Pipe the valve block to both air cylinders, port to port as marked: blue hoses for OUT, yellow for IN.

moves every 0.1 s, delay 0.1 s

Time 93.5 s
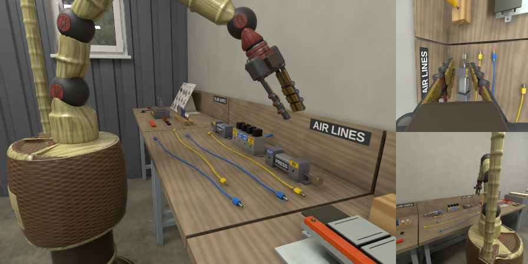C514 R566526415552584488418546466034e437425448

R499515500e504519499
R498514500e503519499
R498515500e503519499
R498515500e503519499
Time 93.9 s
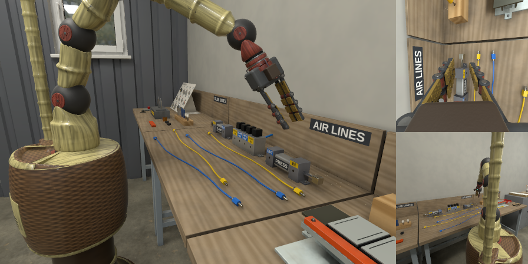C514 R566534414552584488418546466034e437432448

R499515500e504519499
R499514500e503519499
R499515500e503519499
R498515500e503519499
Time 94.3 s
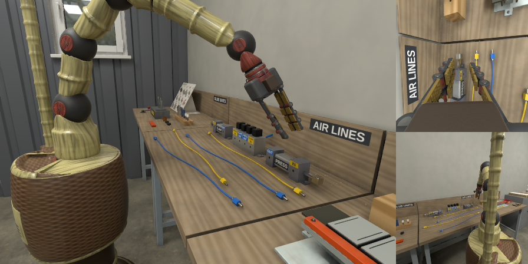C514 R566541414552584488418546466034e437440448

R498515500e503519499
R498514500e503519500
R499515500e503519500
R499515500e503519499
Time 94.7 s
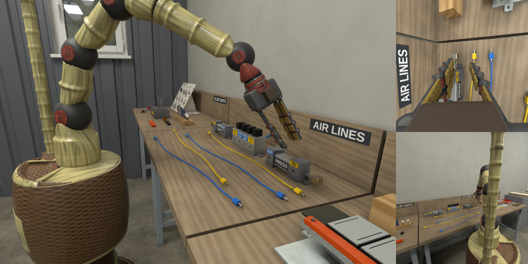C514 R566548414552584488418546466034e437447448

R499514500e503518500
R498510500e502517500
R498507500e501515500
R498503500e502511500
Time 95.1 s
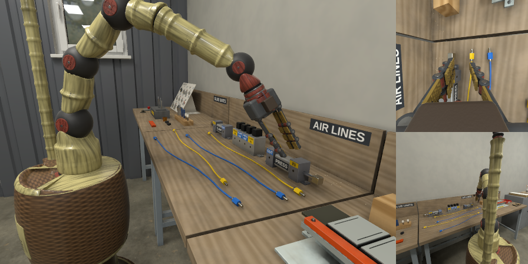C514 R566555414552584488418546466034e436454448

R499500500
hold
hold
hold
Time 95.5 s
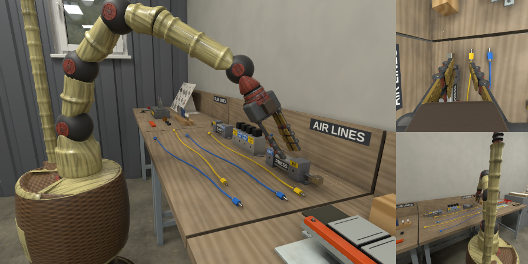C514 R566555414552584488418546466034e436455448

hold
R499501500501500502500
R501504500501500505500
R508512498502500512500
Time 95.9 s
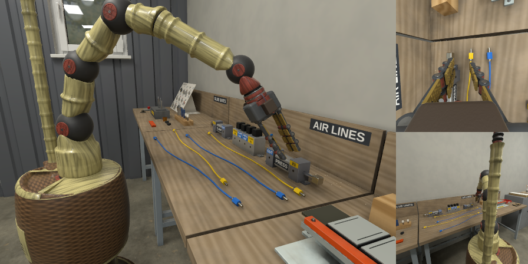C514 R566556414550586489417544466034e438456447

R515520498504500518500
R519525497505500522500
R517526497505500523500e561559486
R511522498505500521500e555562488
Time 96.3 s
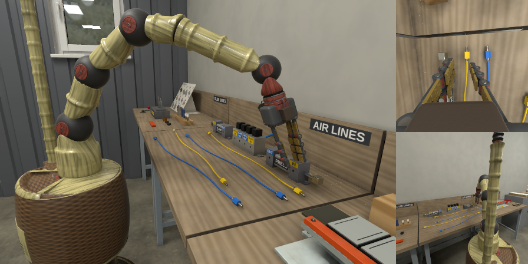C514 R573565413525597495408522468034e460474442

R504518499504500518500e547558490
R500508500502500512500e532541493
R497505501501500506500e519526497
Re509514498
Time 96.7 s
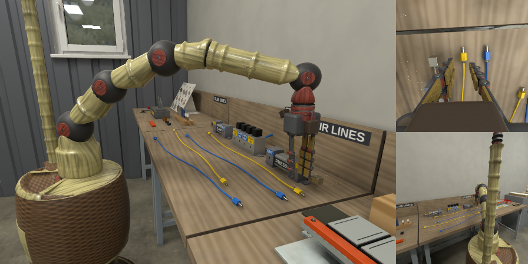C514 R576573413501600500405501469034e473490439

hold
R499498500500500500500
R499499500
R499500500500500500493
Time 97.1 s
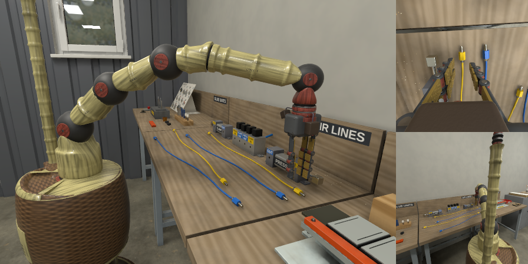C514 R575573413500600500405500469034e474491439

R498503500
R498508500500499500500
R498515500
R499520500
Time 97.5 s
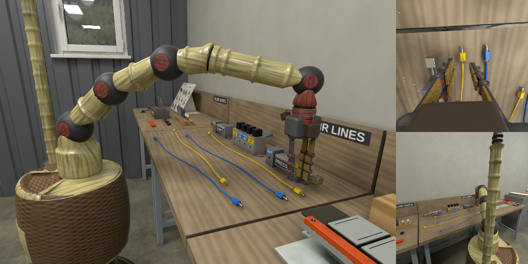C514 R575576413500600500405500468029e474492438

R499519500
R498515500
R498510500
R498505501500500500473
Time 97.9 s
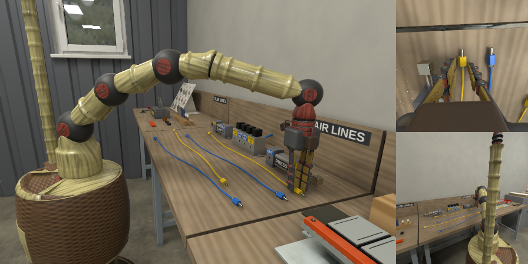C514 R575584413500600500405500468027e475494438

R498501501
R499500500
hold
R499499499
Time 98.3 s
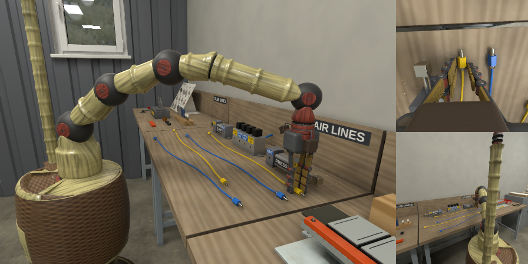C514 R575585413500600500405500468019e475495438

hold
hold
R498499500
hold
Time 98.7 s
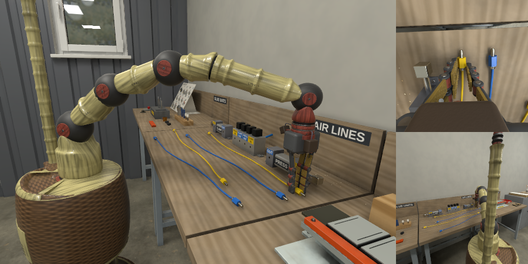C514 R575585412500600500405500468016e475495438

hold
R498498500
R498496500
R498491500500497500500
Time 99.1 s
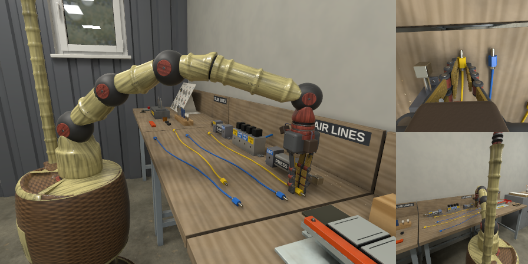C514 R575585412500600500405500468016e475494438

R497485501500493499500
R495481503500485499500
R493479504500477499500
R490481506499471499500
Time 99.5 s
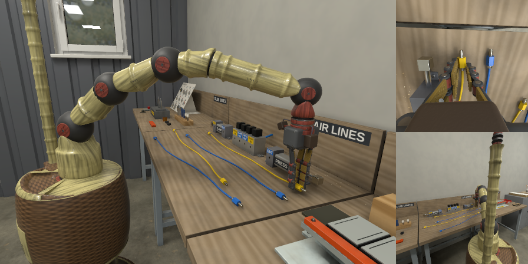C514 R574580413501600500412501453016e473490439

R488482507499469499500
R486485510499468500500
R485488511500467500500
R484493512500467501500
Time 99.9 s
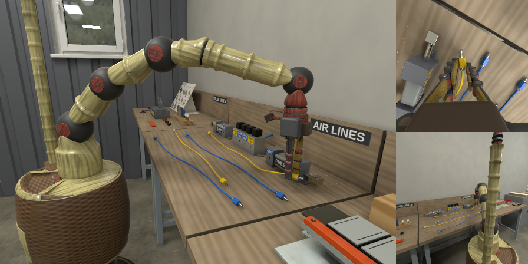C514 R570574417502600499443501418016e467481442

R485495513500467501500
R487501515499467501500
R491505516499467500500
R497508514500468501500
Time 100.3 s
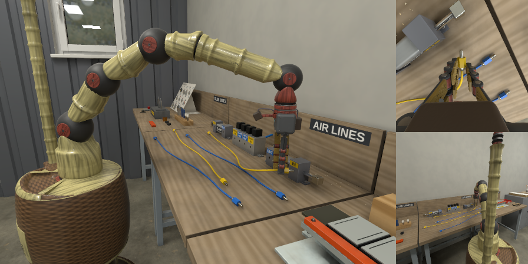C514 R564574423501600499489500401016e463477445

R501509510500471501500
R503509506500478501500
R503505504500486501500
R502501502501493500500
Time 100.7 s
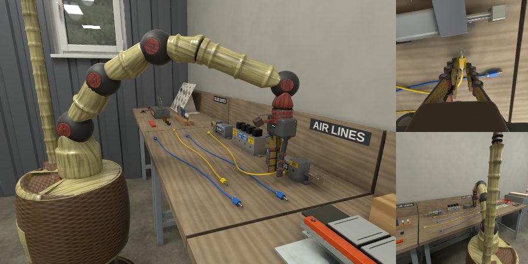C514 R565578427500600500527500404016e466480446

hold
hold
hold
R499498500499500500500
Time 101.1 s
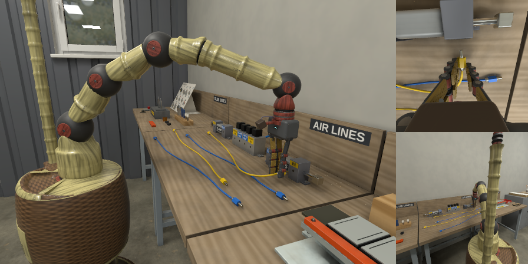C514 R566578427500600501531501405016e466480446

hold
hold
hold
R498498500
R500498501500499500500
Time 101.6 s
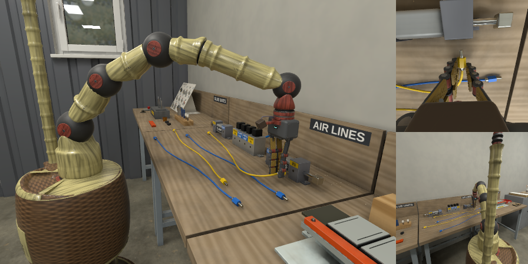C514 R566579427500600500531500405016e466480446

R504498503
R507498505501499500500
R508498505501499499500
R508498504
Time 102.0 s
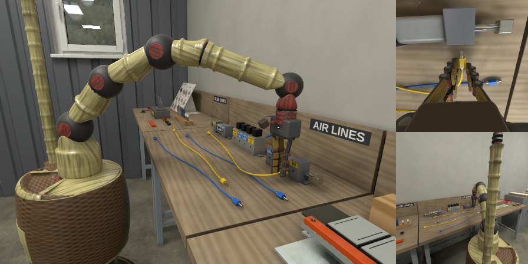C514 R569579429500600501532501405016e469483446

R507497503
R505498502
R505498502
R505497502
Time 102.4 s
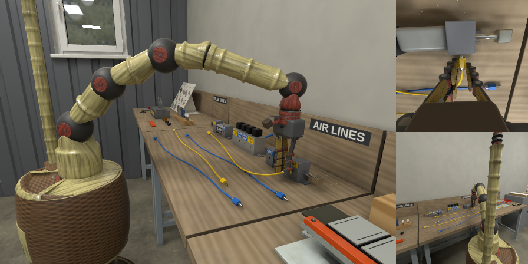C514 R572579429500600501532501405016e471485447

R507497504
R509496504500500497500
R511496505501499496500
R511495505
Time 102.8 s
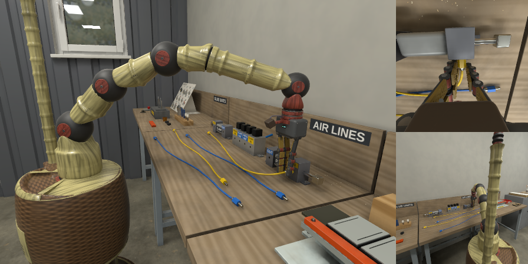C514 R574579430500600501532501405016e473488447

R513494506501500496500
R514494506
hold
R511495504501500496500
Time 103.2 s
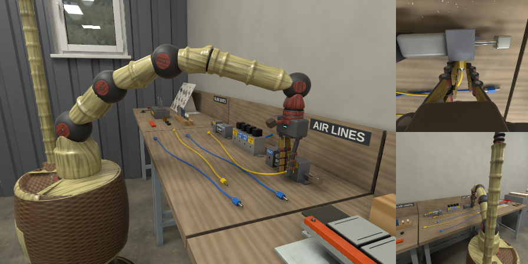C514 R575579430500600501532501405016e475490447

R503496502500500498500
R499498501500500499500
R495499500500500500500
R494499500
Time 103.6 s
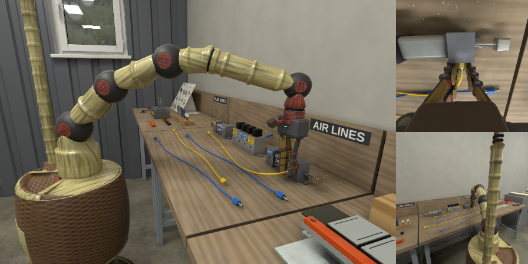C514 R575578430499600500533501405016e474489447

R494499500
R494499500499500501500
hold
R494499500500500501500
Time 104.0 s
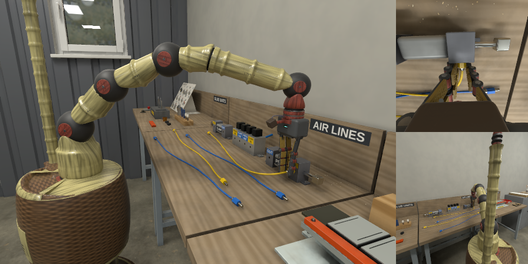C514 R575578431500600500532500405016e473488447

R497497500500500500500
hold
hold
hold
R497497499500500500514
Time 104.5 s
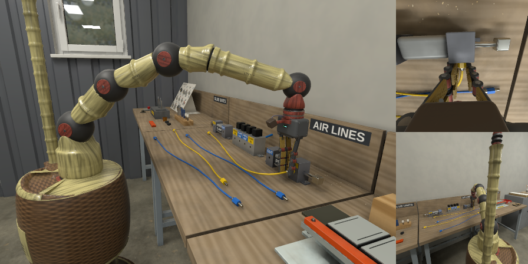C514 R575579431500600500532500405016e473488447

hold
hold
hold
hold
hold
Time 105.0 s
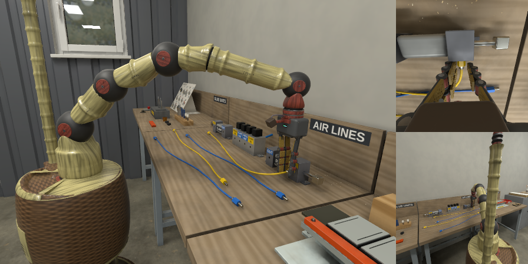C514 R575578430500600500532500405030e473488447

hold
hold
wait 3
R499498501
R499498501500500501500
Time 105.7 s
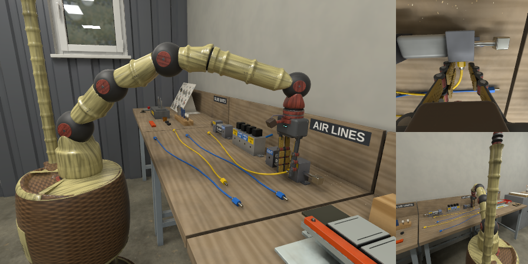C514 R575578430500600500532500405030e473488447

R499498501
hold
hold
hold
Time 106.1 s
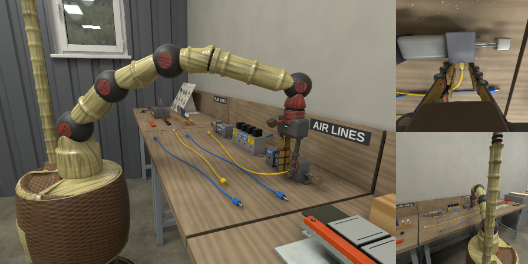C514 R575578431499600500532500405030e474489447

R495496499500500500504
R490493499
R483483504500500499500
R477474512500499498500
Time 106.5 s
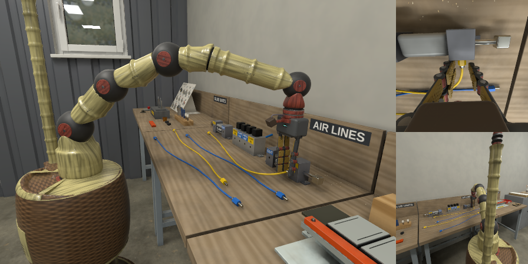C514 R573577430499600500532500405031e470484448

R474471525499497494500
R473473535499495491500
R474477542498493488500
R476481546497491485500
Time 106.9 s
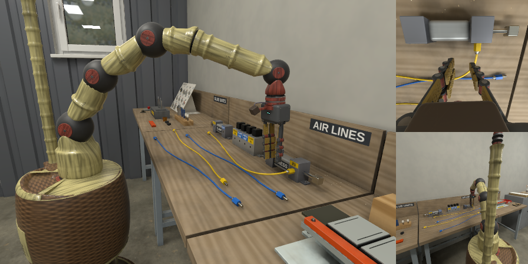C514 R562566442510600498537495407034e452465456

R476485550496489483500
R476486553496487483500
R477488556496485484500
R478490557496484486500
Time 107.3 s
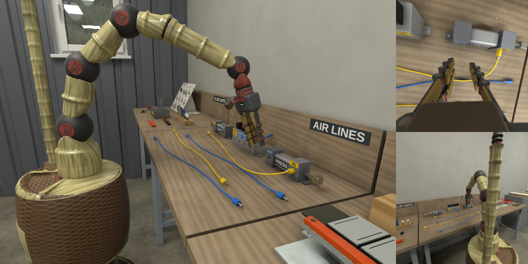C514 R553560465535594496549478416034e430452465

R478492558496482488500
R479493558497480491500
R479495559498480495500
R479496559499480497500
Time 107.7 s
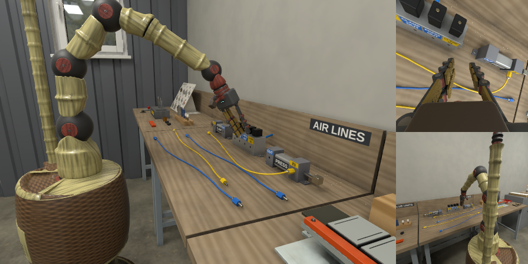C514 R544558490550586502565463434034e417449471

R479497559499479499500
R480498559499479500500
R480499560499479500500
R480501560499479501500
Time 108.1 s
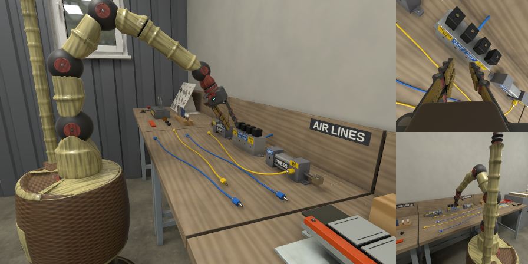C514 R536557516550585515581460457034e414448475

R481502560498479502500
R481503560497479504500
R482504559495479505500
R482506559493480507500
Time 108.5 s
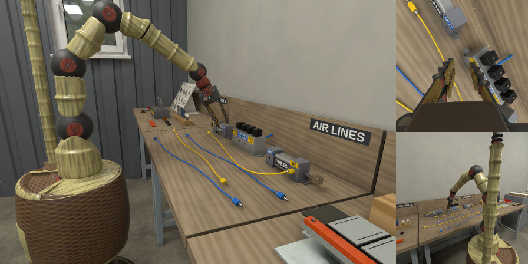C514 R528559543541588524591462486034e418450483

R482508559490482509500
R482510558488484511500
R483514554487485512500
R485517547487487513500
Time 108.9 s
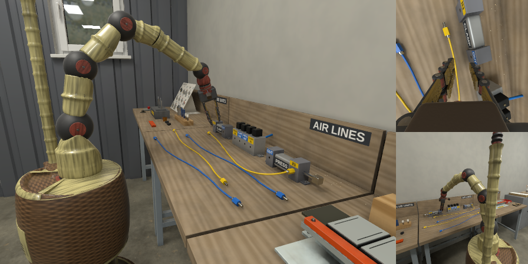C514 R521563568522596517596475516034e429458500

R488518536488489512500
R492518523490491511500
R495514511494494508500
R498507503497497504500
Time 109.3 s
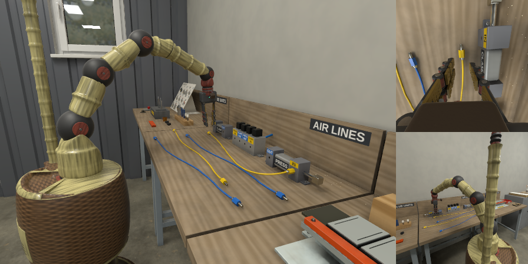C514 R517572582503600502594497533034e440471514

R499501499499498502500
hold
hold
hold
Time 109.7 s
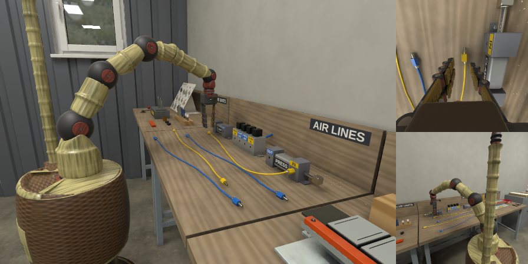C514 R516573583500600500594500535034e441473515

hold
R500499498
R501499497
hold
hold
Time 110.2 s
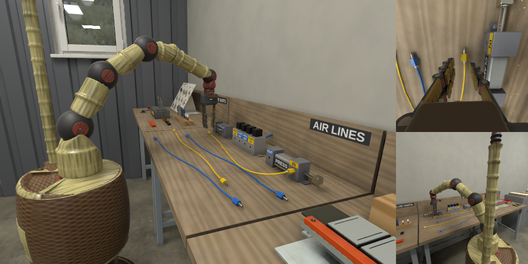C514 R517573582500600500594500535034e441473515

R500498498
hold
R500499499500500500493
R501504499
R502509499500501500500
R503515499
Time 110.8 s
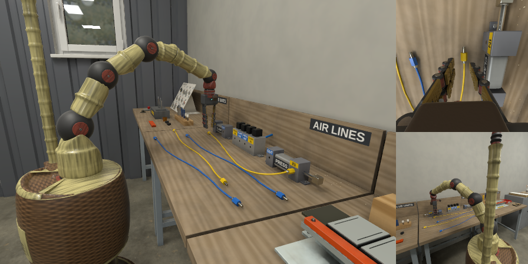C514 R517575582500600500594500535032e442474516

R503518499
R502518499
R501514499
R500509498
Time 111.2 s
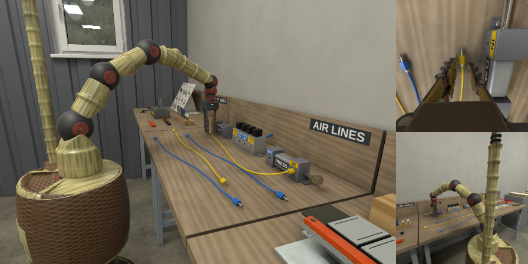C514 R518583583500600500594500534027e444477517

R500504498501500500473
R500501499
hold
R499499500
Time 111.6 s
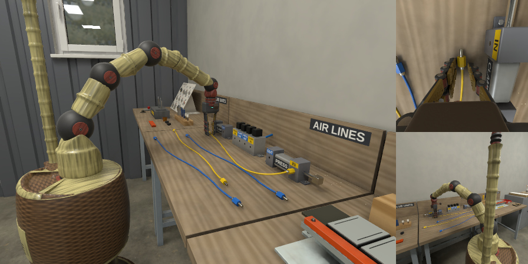C514 R519585582500600500594500534027e444477517

hold
hold
hold
hold
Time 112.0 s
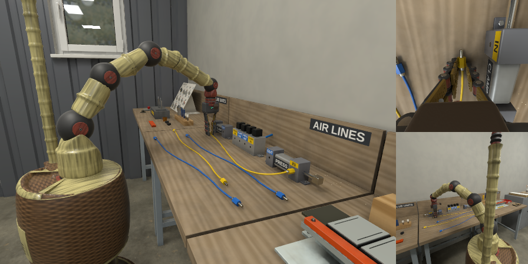C514 R518585583500600500594500534017e444478517

hold
R500496498
R500493498500500499500
R500486496501501498500
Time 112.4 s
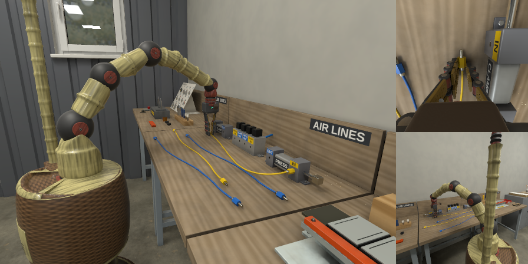C514 R519585583500600500594500534016e444477517

R500480493504503496500
R502475485509508491500
R503475477514513487500
R503477472518517485500
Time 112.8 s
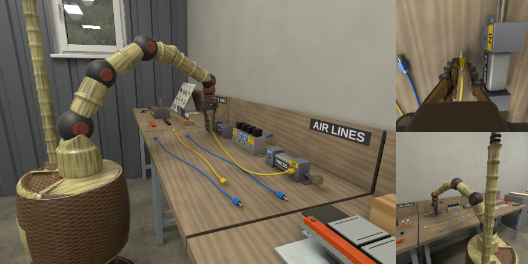C514 R519577579511599509596488526016e435465507

R504482469520520485500
R505487467518523489500
R506490466517526495500
R506493466514528500500
